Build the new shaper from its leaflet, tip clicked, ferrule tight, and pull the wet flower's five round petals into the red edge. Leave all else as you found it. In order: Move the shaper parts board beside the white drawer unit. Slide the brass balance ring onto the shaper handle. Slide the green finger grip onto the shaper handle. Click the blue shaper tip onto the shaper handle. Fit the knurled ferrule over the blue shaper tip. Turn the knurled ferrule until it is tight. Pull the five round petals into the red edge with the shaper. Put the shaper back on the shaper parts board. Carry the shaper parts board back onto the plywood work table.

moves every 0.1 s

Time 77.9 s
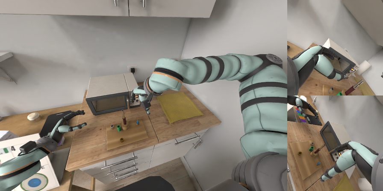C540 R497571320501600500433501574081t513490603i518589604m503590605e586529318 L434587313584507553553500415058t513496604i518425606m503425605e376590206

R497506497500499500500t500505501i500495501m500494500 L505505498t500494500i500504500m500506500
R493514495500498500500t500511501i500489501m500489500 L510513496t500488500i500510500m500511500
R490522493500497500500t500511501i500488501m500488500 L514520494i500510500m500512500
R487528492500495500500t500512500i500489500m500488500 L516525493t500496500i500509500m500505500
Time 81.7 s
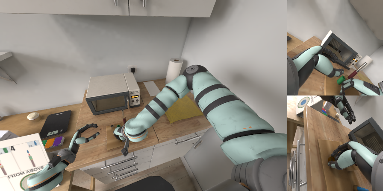C540 R473625309501600499416501554013t513526605i519554604m503551601e547542328 L445604309584506554554500416033t513484604i518438606m504438605e390606200

Rm501495497
Rt499510498
hold
hold
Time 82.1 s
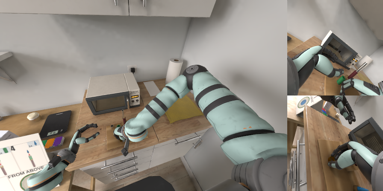C540 R473625309501600499416501554013t513526605i519553604m504551601e547542328 L445604309584506554554500416033t513484604i518438606m504438605e390606200

R501491499
R501483499
R501476498
R501470499
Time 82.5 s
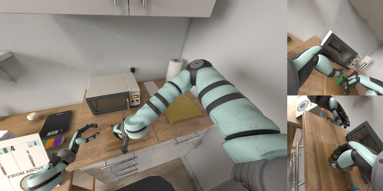C540 R473618308501600499416501554013t512526605i519553604m504551601e548537327 L445604309584506554554500416033t513484604i518438606m504438605e390606200

R501462499
R501456499
R501450500
R501446502
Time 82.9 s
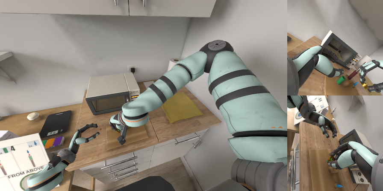C540 R473601309501600500416501554013t512526605i519553604m504551601e553522324 L445604309584506554554500416033t513484604i518438606m504438605e390606200

R502452510
R503462521
R504474530
R505484534
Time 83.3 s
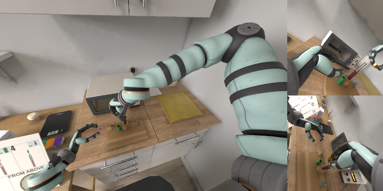C540 R474584319501600499415501553013t512526605i519553604m504550601e561512319 L445604309584506554554500416033t513484604i518438606m504438605e390606200

R505491531
R504494525
R503498515
R502501506
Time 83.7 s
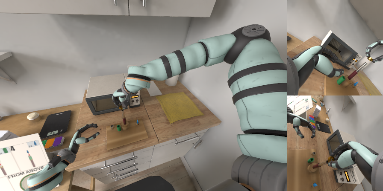C540 R475582328501600499416501553013t512526605i519553604m504550601e564513319 L445604309584506554554500416033t513484604i518438606m504438605e390606200

R501502501
hold
hold
hold
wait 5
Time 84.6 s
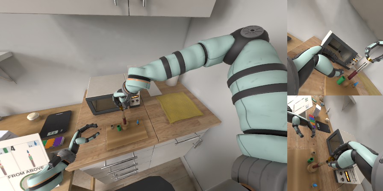C540 R475583329501600499416501554013t512526605i519553604m504550601e564514319 L445604309584506554554500416033t513484604i518438606m504438605e390606200

R501499499501500500500
R501501498503500499500
R502502497504500499500
R502502497503499499500
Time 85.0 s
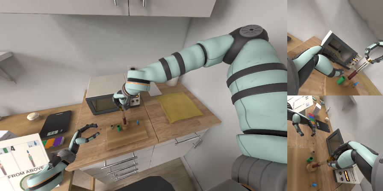C540 R475584328502600503415500553013t512526605i519553604m504550601e564513319 L445604309584506554554500416033t513484604i518438606m504438605e390606200

R502502498502500499500
R501502499
R501501499
R501500499
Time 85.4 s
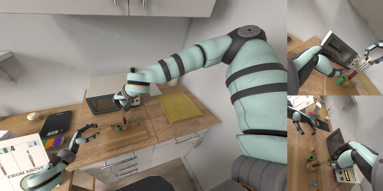C540 R475585328503600505415500553013t512526605i519553604m504550601e563513319 L445604309584506554554500416033t513484604i518438606m504438605e390606200

R501500499
hold
hold
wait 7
R502500499
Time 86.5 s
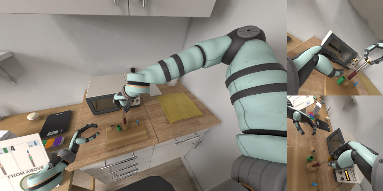C540 R475586328503600505415500553013t512526605i519553604m504550601e563514320 L445604309584506554554500416033t513484604i518438606m504438605e390606200

hold
R501500499
R501500499
R501501499
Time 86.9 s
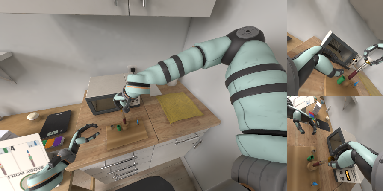C540 R476586328503600505416500553013t512526605i519553604m504550601e563514320 L445604309584506554554500416033t513484604i518438606m504438605e390606200

R501501499
R500501499
hold
R501500499
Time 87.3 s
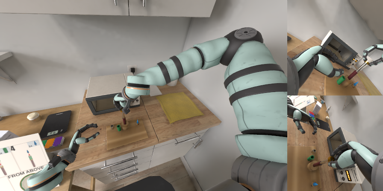C540 R475587328503600505415500553013t512526605i519553604m504550601e562515320 L445604309584506554554500416033t513484604i518438606m504438605e390606200

hold
hold
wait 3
R501505499501500500500
R501513499503500499500
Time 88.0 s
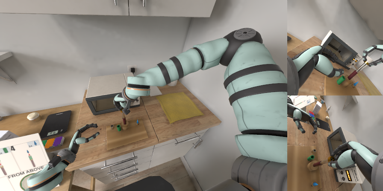C540 R475589328503600505415500553013t512526605i519553604m504550601e562515321 L445604309584506554554500416033t513484604i518438606m504438605e390606200

R501518499503500498500
R500521498503500498500
R500519499503500498500
R501515499503500498500
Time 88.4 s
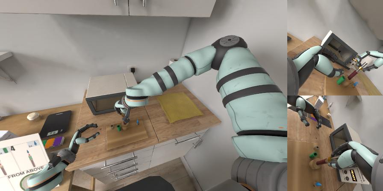C540 R475597328506599510415500553013t512526605i519553604m504550601e558520323 L445604309584506554554500416033t513484604i518438606m504438605e390606200

R501510499
R501506498
hold
hold
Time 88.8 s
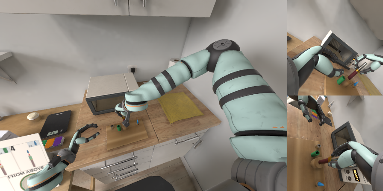C540 R475601328507599511415500553013t512526605i519553604m504550601e556521323 L445604309584506554554500416033t513484604i518438606m504438605e390606200

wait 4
R501498500
hold
hold
hold
Rt500505499i500498499m500498499
Rt500501500i500499500m500499500
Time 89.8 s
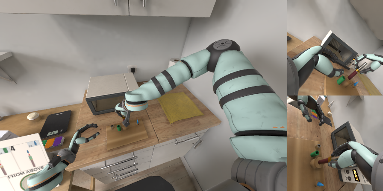C540 R475601328507599511415500553013t512526605i520553604m504551601e556521323 L445604309584506554554500416033t513484604i518438606m504438605e390606200

Rt500499500i500501500m500501500
Rt500498500i500502500m500502500
Rt500498500i500502500m500503500
Rt500497499i500503500m500503500
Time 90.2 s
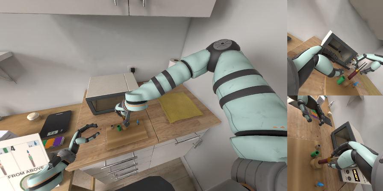C540 R475601328507599511415500553017t512524605i520555604m504552601e556521323 L445604309584506554554500416033t513484604i518438606m504438605e390606200

Rt500492499i499507501m500508502
Rt501493499i499506501m500507503
Rt501495500i499503501m500505503
Rt501499500i499500501m500502502
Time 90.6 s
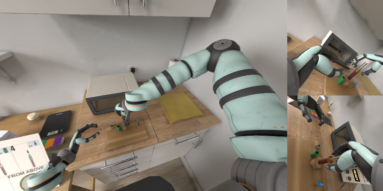C540 R475601328507599511415500553030t512518605i519561605m504559603e556521323 L445604309584506554554500416033t513484604i518438606m504438605e390606200

R500499498500503501500
R498500497500509502500
R495501495499515503500
R493502493499521504500
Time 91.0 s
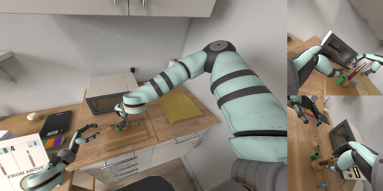C540 R474601327506599509423499564031t513517605i518561606m504560605e553522324 L445604309584506554554500416033t513484604i518438606m504438605e390606200

R491502492500527505500m500501501
R489502491500530506500
R489505491499530506500
R491510492499526505500
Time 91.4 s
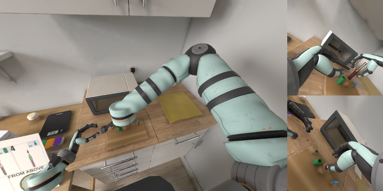C540 R469603324501600506457495590031t513517605i518561606m504562606e540525323 L445604309584506554554500416033t513484604i518438606m504438605e390606200

R494513494500520503500
R498516497501512502500
R500515498500505501500
R501511499500502501500e493505499
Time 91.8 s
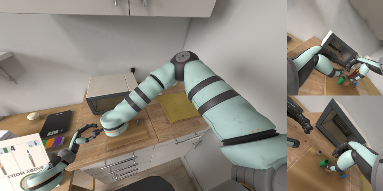C540 R467610322499600506477494597031t513517605i518561606m504562606e532530323 L445604309584506554554500416033t513484604i518438606m504438605e390606200

R501507499e492499497
Re494496497
R501500499500500500500
hold
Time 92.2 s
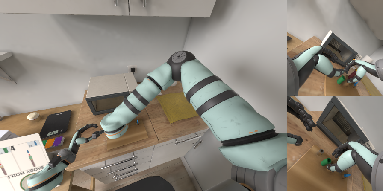C540 R467613322498600506478493597031t513517605i518561606m504562606e529529322 L445604309584506554554500416033t513484604i518438606m504438605e390606200

hold
hold
R501498499
hold
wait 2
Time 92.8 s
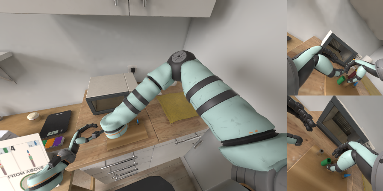C540 R467613322499600506478494597031t513517605i518561606m504562606e529529322 L445604309584506554554500416033t513484604i518438606m504438605e390606200

R501504502
R501510505
R501512504
R501512501
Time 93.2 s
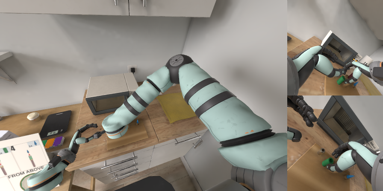C540 R467617324499600506478494597031t513517605i518561606m504562606e529532322 L445604309584506554554500416033t513484604i518438606m504438605e390606200

R501510500500500500500
R501508499e495504499
R501504499e495499498
hold
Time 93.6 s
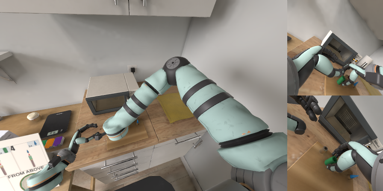C540 R467620324499600506478494597031t513517605i518561606m504562606e527533322 L445603309584506554554500416033t513484604i518438606m504438605e390606200

hold
hold
Rt500505501i500497501m499497501
Rt500508500i501494499m499494498
Rt500508499i501494499
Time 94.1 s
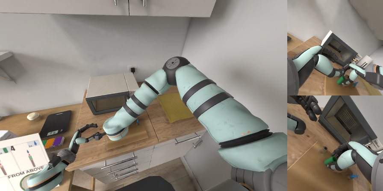C540 R467621324499600506478494597022t513522605i519557606m503558605e527533322 L445604309584506554554500416033t513484604i518438606m504438605e390606200

Rt501510499i500494499m500494498
Rt501509499i499494499m501494498
Rt501508499i499494499m501494498
Rt501509498i500494498m501494498
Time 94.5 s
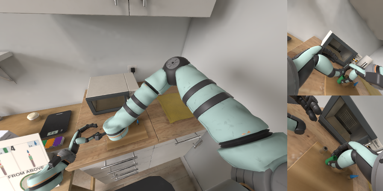C540 R467621324499600506478494597013t514527605i518553605m503553603e527533322 L445604309584506554554500416033t513484604i518438606m504438605e390606200

Rt500509498m500494498
Rt499510498
Rm500496498
Rt499510497
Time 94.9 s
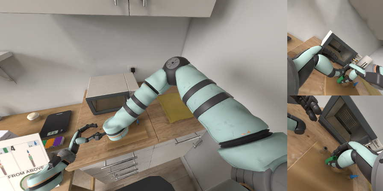C540 R467621324499600506478494597012t513527606i519552604m503552603e527533322 L445604309584506554554500416033t513484604i518438606m504438605e390606200

Ri499497499
R501497499
R501491499
R501483500
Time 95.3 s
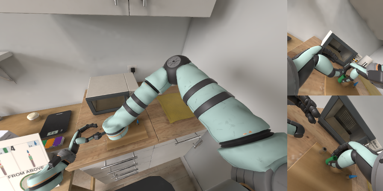C540 R467618324499600506478494597012t513528605i519552604m503552603e527532322 L445604309584506554554500416033t513484604i518438606m504438605e390606200

R502474500
R502467499
R501460499
R501453499
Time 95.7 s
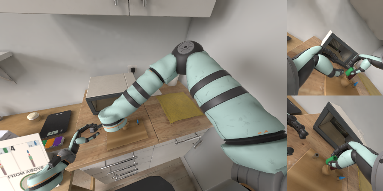C540 R467603324498600506478494597012t513528605i519552604m503552603e531522320 L445604309584506554554500416033t513484604i518438606m504438605e390606200

R501446499
R501443500
R503446501500495500500
R505454502500489500500e530482496
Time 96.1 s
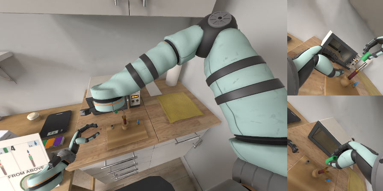C540 R467580324498600506472494596012t513528605i519552604m503552603e540508316 L445604309584506554554500416033t513484604i518438606m504438605e390606200

R509471504500480500500
R512487506499472500500
R514498507499468500500
R514502507500468500500
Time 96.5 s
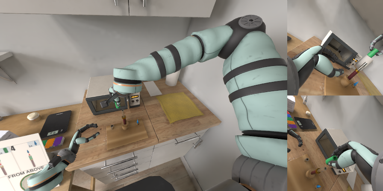C540 R472575327496600505435494576012t512528605i519552604m503552603e557509318 L445604309584506554554500416033t513484604i518438606m504438605e390606200

R512503505500472500500
R510503504500477501500
R506504502500485501500
R503505501500493500500
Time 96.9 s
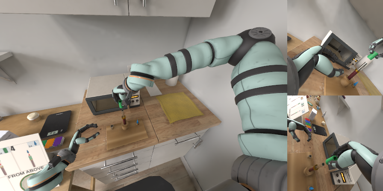C540 R475577328495600504417493555012t512528605i519552604m503552603e568514319 L445604309584506554554500416033t513484604i518438606m504438605e389606200

hold
R501501499
R501500499499500500500
hold
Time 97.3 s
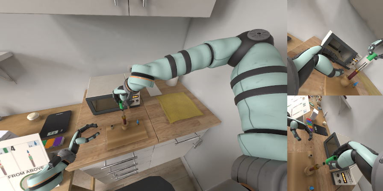C540 R475578329495600503416494553012t512528605i519552604m503552603e569515319 L445604309584506554554500416033t513484604i518438606m504438605e390606200

hold
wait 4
R501499498
R501501497499500499500
R501502497498500499500
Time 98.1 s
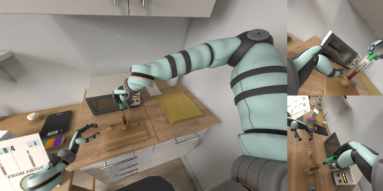C540 R475579328496600502416495553012t512528605i519552604m503552603e568515319 L445604309584506554554500416033t513484604i518438606m504438605e390606200

R501502497498500499500
R501502497
R501502498
R501502498
